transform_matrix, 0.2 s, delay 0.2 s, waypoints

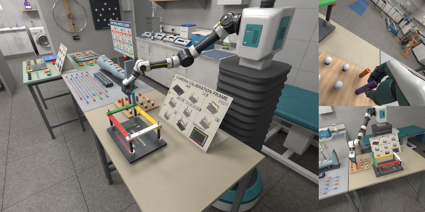R 554 -564 898, 3 -1 -100, 97 -26 3, 9, tips 16 37 124, 22 62 123, 4 59 121, -10 40 66, -21 39 60. Base. Camera 1019 501 1466, -48 -71 -52, -81 58 -4
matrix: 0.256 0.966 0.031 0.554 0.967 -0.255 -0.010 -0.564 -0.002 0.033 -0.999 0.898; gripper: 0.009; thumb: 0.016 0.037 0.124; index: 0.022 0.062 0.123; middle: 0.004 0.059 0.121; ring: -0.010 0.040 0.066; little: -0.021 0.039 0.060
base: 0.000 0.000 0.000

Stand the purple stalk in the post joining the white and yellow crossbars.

matrix: 0.246 0.969 0.033 0.554 0.969 -0.246 -0.010 -0.563 -0.002 0.035 -0.999 0.928; gripper: 0.000; thumb: 0.015 0.052 0.119; index: 0.021 0.055 0.120; middle: 0.004 0.052 0.117
base: 0.000 -0.001 0.000
